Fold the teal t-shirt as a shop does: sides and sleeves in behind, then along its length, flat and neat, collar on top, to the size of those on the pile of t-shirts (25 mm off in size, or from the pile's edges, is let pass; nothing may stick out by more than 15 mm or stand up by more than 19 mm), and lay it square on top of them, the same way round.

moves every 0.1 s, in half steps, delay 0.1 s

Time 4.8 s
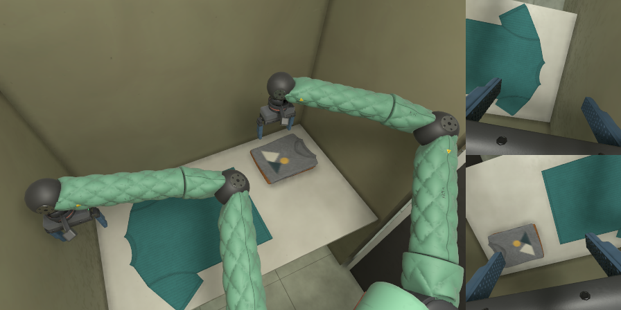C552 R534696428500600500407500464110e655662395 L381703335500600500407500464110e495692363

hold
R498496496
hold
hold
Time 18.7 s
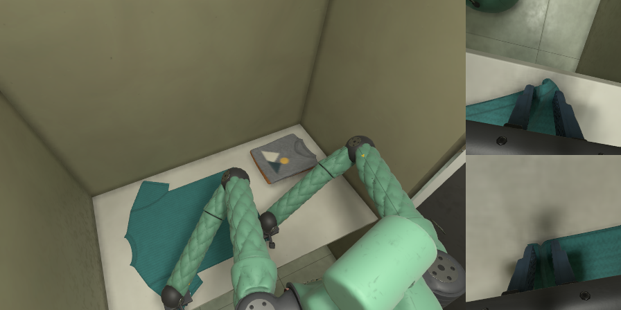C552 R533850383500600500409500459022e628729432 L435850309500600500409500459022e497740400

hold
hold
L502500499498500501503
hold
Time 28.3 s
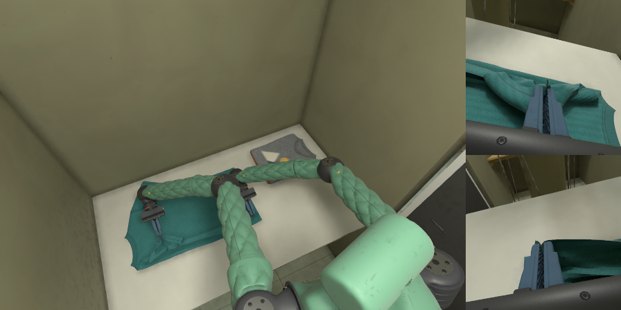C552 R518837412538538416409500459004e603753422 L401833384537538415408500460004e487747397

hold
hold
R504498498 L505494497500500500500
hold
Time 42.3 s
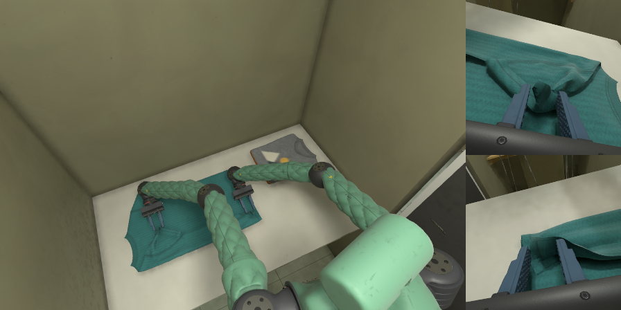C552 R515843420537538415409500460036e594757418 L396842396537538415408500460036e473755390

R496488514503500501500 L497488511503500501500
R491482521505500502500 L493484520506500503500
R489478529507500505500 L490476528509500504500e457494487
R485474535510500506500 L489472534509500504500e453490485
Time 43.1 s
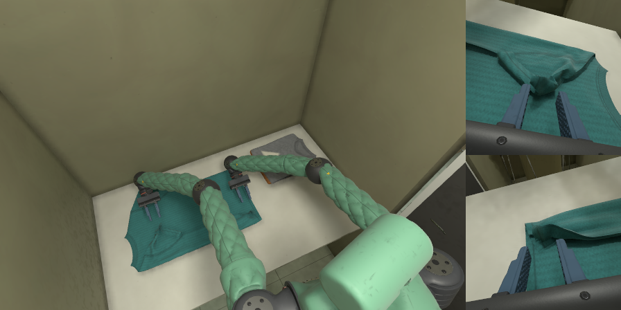C552 R510836432535547419408500460036e589750419 L392835406535547419408500460036e469747391

R484470538520500507500 L489468529518500508500
R485466543521502509500 L489468529521500509500
R485468540522500511500e471470498 L489466529524500510500
R483464544525500512500 L490466531525500512500e484466504
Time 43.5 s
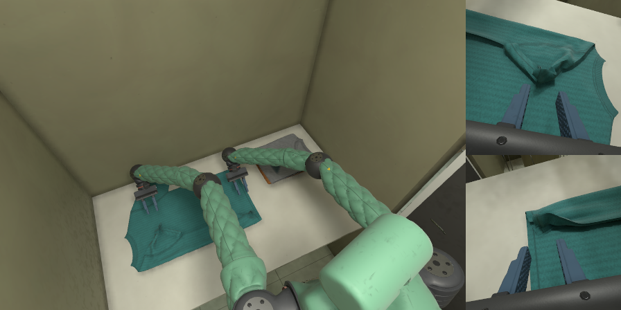C552 R506830442532560427408500460036e588743421 L388829414532561427409500459036e470740394

R481464545527500512500 L488464532526500513500
R482464546528500514500 L487464530528500514500
R482464546531500515500 L487462530531500515500
R487470539525500512500 L493468524525500512500
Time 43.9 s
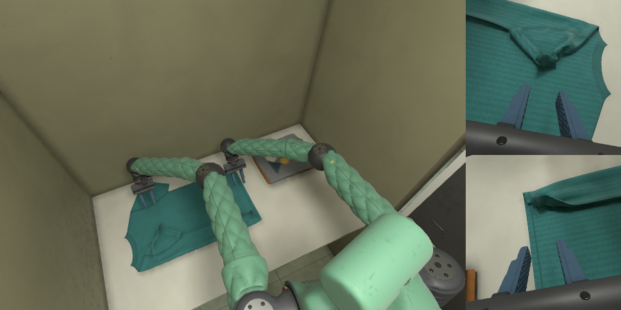C552 R501823452526576441409500459036e590732424 L385823421526577441409500459036e474728398

R496482518513500507500 L499482510512500505500
L500494500
R501498497
hold
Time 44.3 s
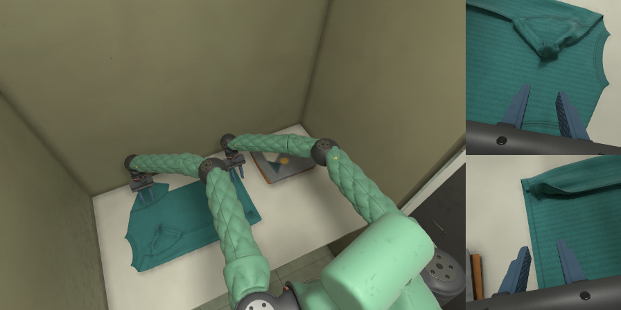C552 R500820456523582448409500459036e592727426 L384820423523582448409500459036e477723400

hold
R505496497
R507496496 L508494498
R507496496
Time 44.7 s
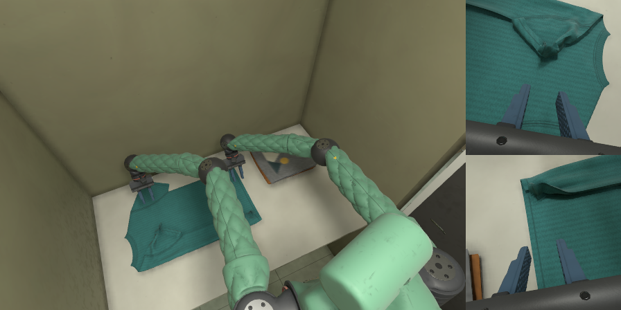C552 R500820456523582448409500459036e592727426 L384820423523582448409500459036e477722400

hold
hold
hold
R505492479502500499500 L515500469503500501482
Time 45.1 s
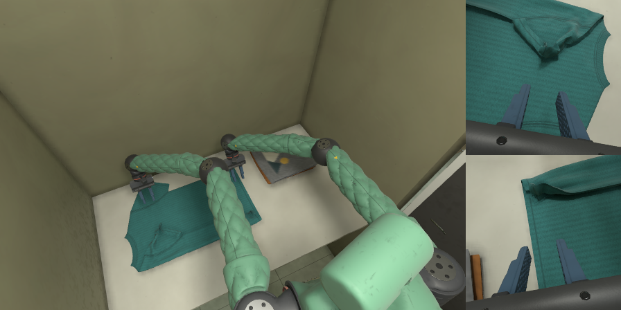C552 R501820456523582448409500459036e592727426 L385820423523582448409500459036e477723400

R508486464503500501500 L529502441504500503500e525500509
R510482456504500503500 L536504432504500503500e530498509
R512484455504500503500 L532506434504500503500e528508505
R510486456504500503500 L528510439e520516503
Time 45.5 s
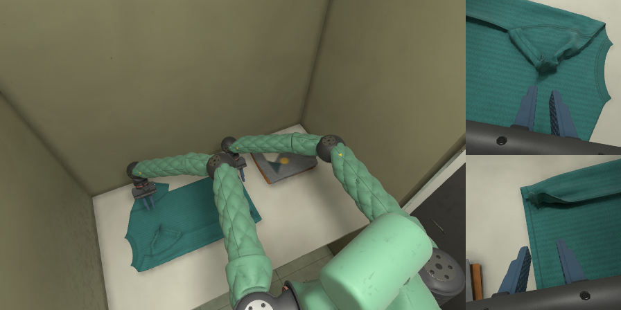C552 R501818448522583449409500459036e597724428 L389821412523583450409500459018e485719402

R508490457 L526514440503500501500e517514502
R506492458503500501500 L525516445e516510500
R508494457 L524518448503500501500
R511494458503500501500 L523518451502500504500
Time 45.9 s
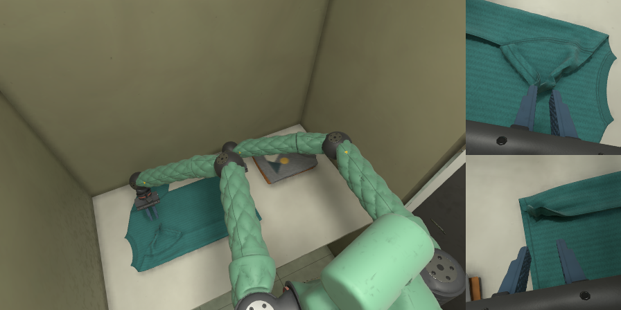C552 R502817440522585452409500459036e602721430 L394825400522585452409500459018e492718404

R512496455e504502500 L522518453
R511496458501500502500 L523520458503502501500
R512498459501500502500 L518524458503500501500
R511500458503500501500 L517530461e498524496
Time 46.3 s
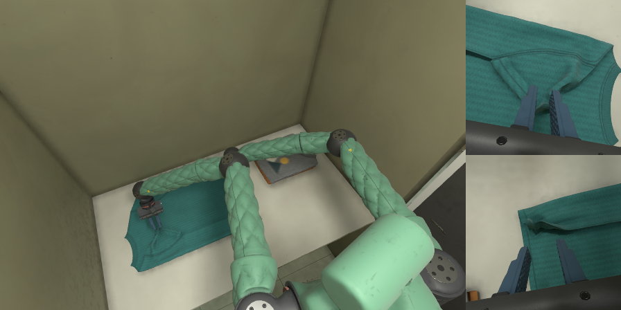C552 R504817431521585453409500459036e606718431 L398830391521586453408500460018e497720404

R511500458503500501500 L518532463501500502500e494524497
R511502458 L517532468503500501500
R512504459501500502500 L516532471
R510502472 L510520481
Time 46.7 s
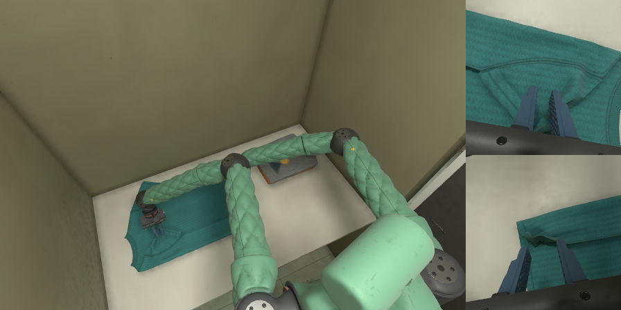C552 R506817423521586454409500459036e610717431 L401837384520586454409500459018e498722404

hold
hold
hold
L502496499
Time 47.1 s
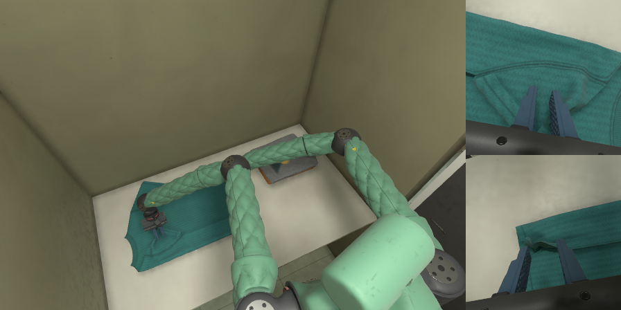C552 R507818420520587454409500459036e611718432 L402840382520587454409500459018e499724404

R502496499
R500496500 L500496500
hold
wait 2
R527530483500500500484 L504504498
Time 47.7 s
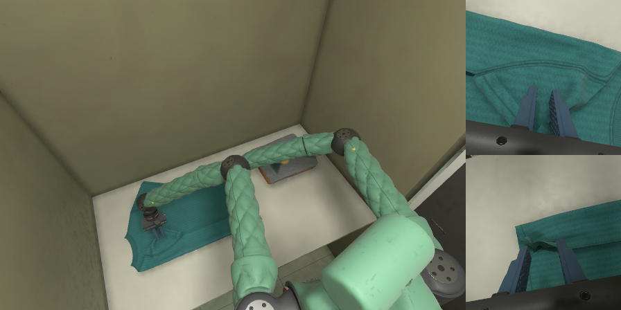C552 R506818420520587454409500459036e611718432 L402840382520587454409500459018e498724404

R550562470e522538499 L503510496
R559576466 L504512495
R547566474 L504510498
R537562480 L502514499
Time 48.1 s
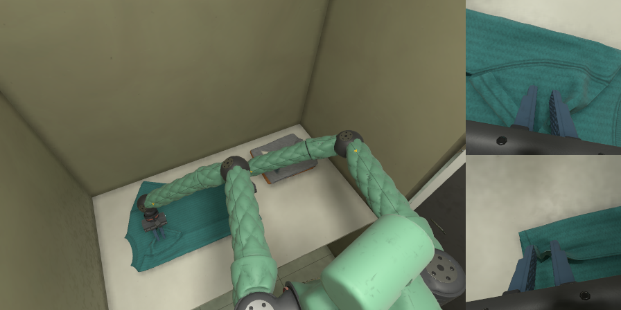C552 R514828415521586454409500459020e615722432 L402842382520587454409500459018e498725403

R526554486 L501514497
R515548494 L499514498
R509544500e486538492 L499514503
R506536503e484528493 L499512507
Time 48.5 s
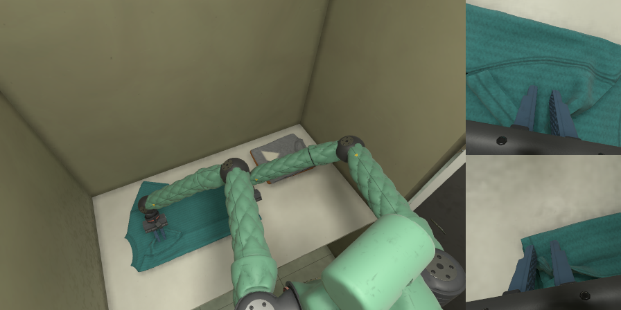C552 R519841413521586454409500459020e618730431 L402845382520587454409500459018e497728403

R505528504 L499508510
R500514509 L497502511
R497504515 L494498515
R495500521 L492496518
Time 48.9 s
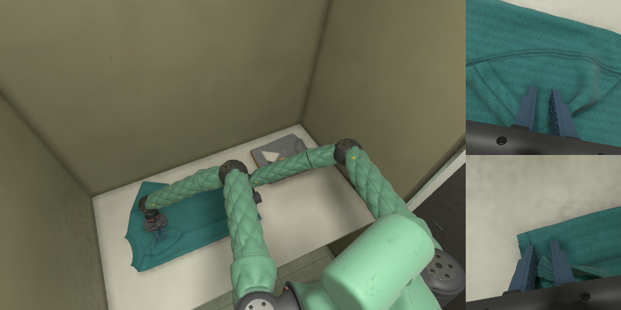C552 R520847414521586454409500459020e617733430 L401848384520587454409500459018e496730402

R493500520 L491496521
R493500520 L490496524e478512494
R494498519 L489496526e474510494
R494498519 L486496528
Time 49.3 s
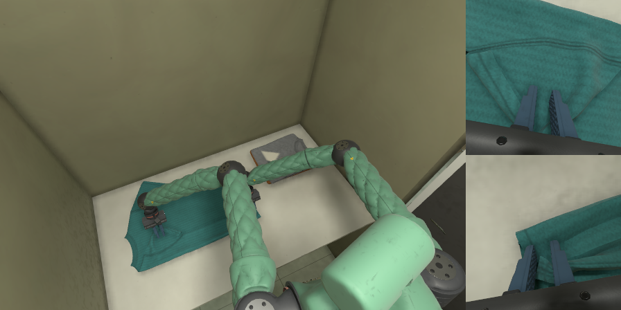C552 R518848419521586454409500459020e615734430 L399848389520587454409500459018e494731402

R494498519 L485496531
R494498519 L485496531
R494498519 L486496533
R494496519 L486496533
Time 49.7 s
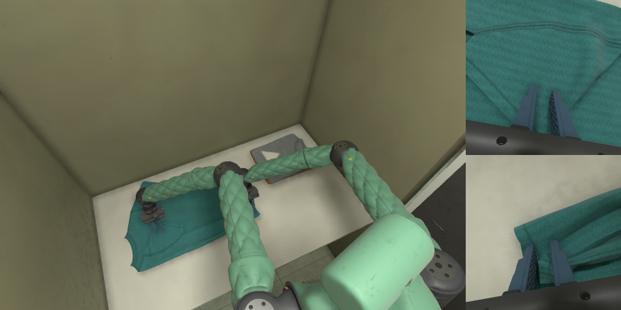C552 R517848422521586454409500459020e613735429 L396848395520587454409500459018e490732401

R494496519 L484496534
R495496521 L484496534e461518487
R495498521 L484494534
R495498521 L486494533
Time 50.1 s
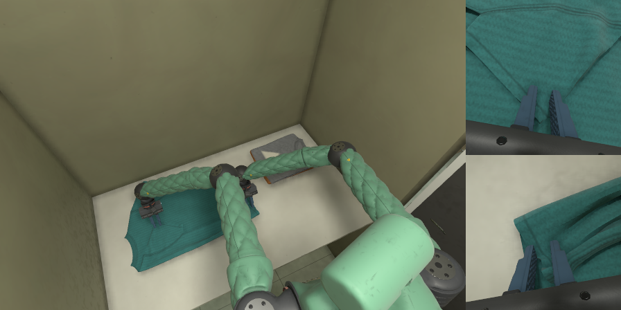C552 R515848427521586454409500459020e611735429 L392848403521586454409500459018e486733400

R494498519 L487496530
R493496520 L488496527
R494496519 L488496527
R495496521 L488496525
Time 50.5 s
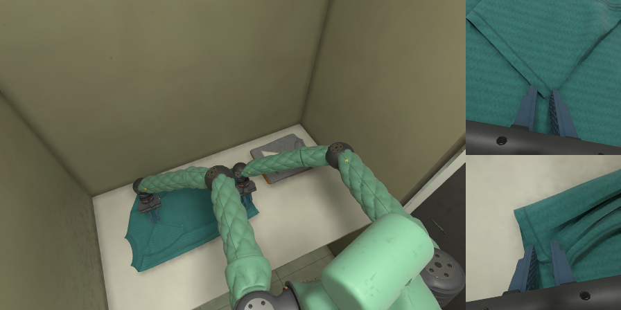C552 R513848432521586454409500459020e609736428 L388848410520586454409500459018e482735399

R495496521 L491494521
R494490519 L493488520
R496484514 L493480520
R499474510e479496495 L495470516e472502490
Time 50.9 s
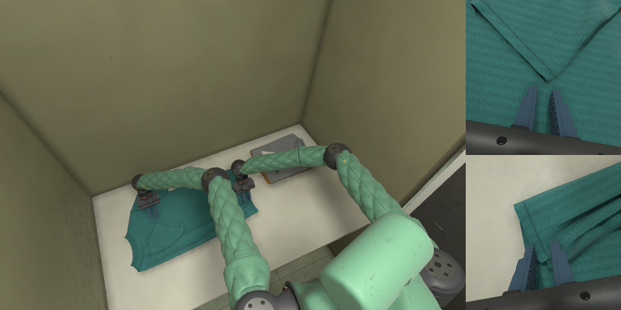C552 R512847437521586454409500459020e607737428 L386847415520586454409500459018e478736398

R498466505 L499462510e478494494
R499456498 L501454502e487488498
R499450489503500501500 L505452493503500501500
R498438480 L509442488
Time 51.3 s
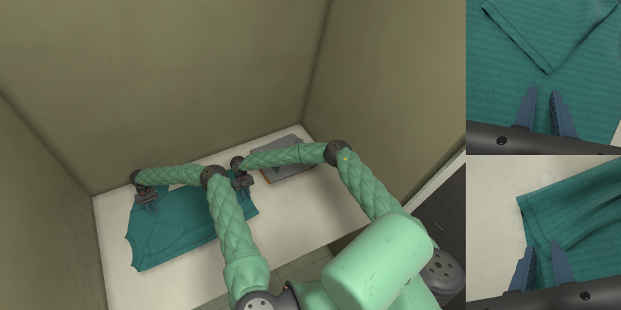C552 R511841438520586454409500459020e607732429 L385841418520587454409500459018e478731399

R496428472503500501500 L514434481503500501500
R496418463504500503500 L517426473504500503500e526458511
R496416459504500503500 L519428469e524460510
R498442471 L514448479
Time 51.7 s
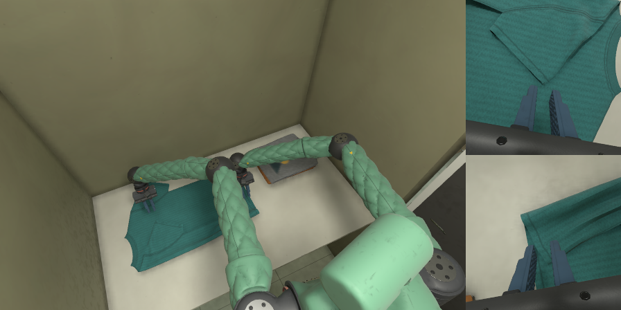C552 R510830434520588456409500459020e611723431 L387830415520588456409500459018e485721402

R499480487 L506480490500500500500
R499498498
hold
hold
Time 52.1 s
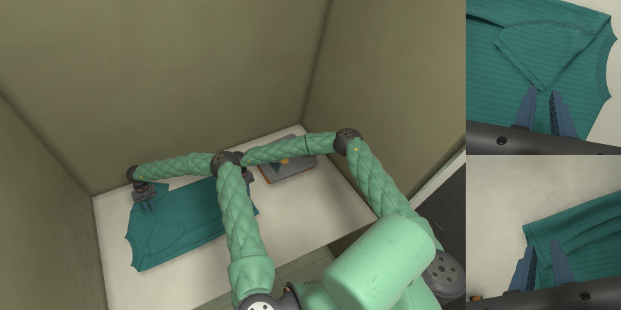C552 R509820429519588457409500459020e612718432 L389822411519588457409500459018e488717403

hold
R507494496 L507492496
hold
hold
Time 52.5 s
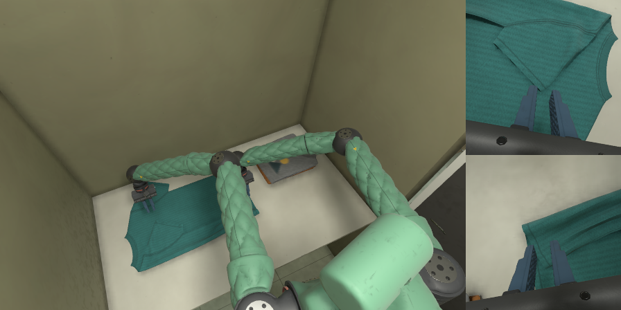C552 R509820430519588457409500459020e613718432 L389822412519588457409500459018e489716403

hold
hold
R502518495512500505524
R501540490525500512500e502504499
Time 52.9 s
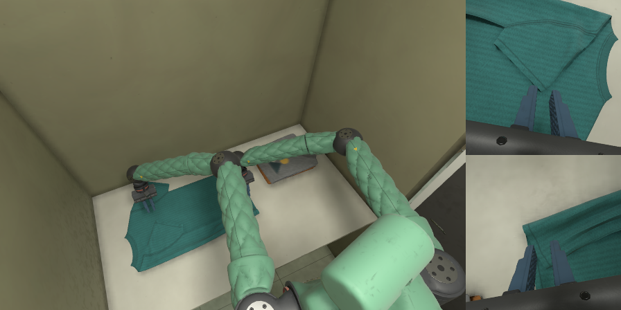C552 R509820429519588457409500459020e613718432 L389822411519588457409500459018e489717403

R502548487528500514500e500504500
R501544490526500513500
R502544492525500512500
R502540495525500512500 L502494499
